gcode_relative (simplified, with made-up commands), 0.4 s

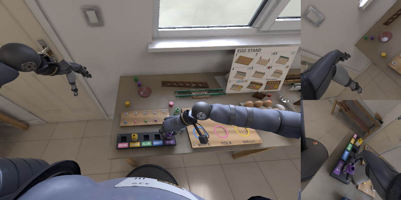R 340 -52 834, 0 0 -100, -22 97 0, 23, tips 15 27 124, 24 65 125, 6 65 125, -10 43 56, -22 42 50. L 440 379 1035, 0 0 -100, -100 0 0, 96, tips 15 12 123, 21 -106 124, 4 -106 125, -13 -107 122, -28 -104 102. Base. Head 9 53. Camera 124 12 1396, 60 9 -79, 15 -99 0

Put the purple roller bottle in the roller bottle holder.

T1 G91 G1 X2.2 Y-0.6 Z30.9 A0.0 B0.0 C0.0 S29.5
T1 M100 (thumb) -1.3 -20.6 4.4
T1 M100 (index) 1.3 13.6 2.1
T1 M100 (middle) 0.2 11.7 2.4
